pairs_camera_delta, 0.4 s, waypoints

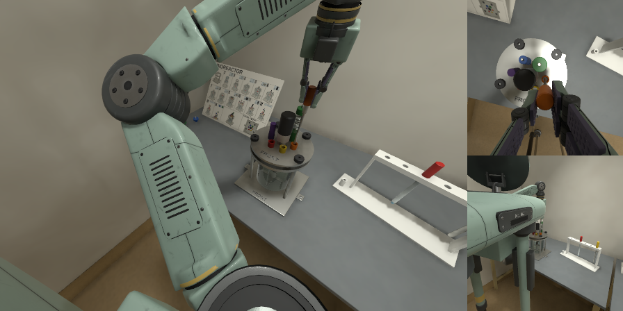R 184 -144 419, 6 60 80, 91 29 -29, 17. Base. Head 22 45. Camera 1351, 0 -71 -70

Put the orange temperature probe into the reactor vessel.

position x=+3 y=+42 z=+41 rotation rx=+0.0 ry=-19.0 rz=-18.6 grip=-17
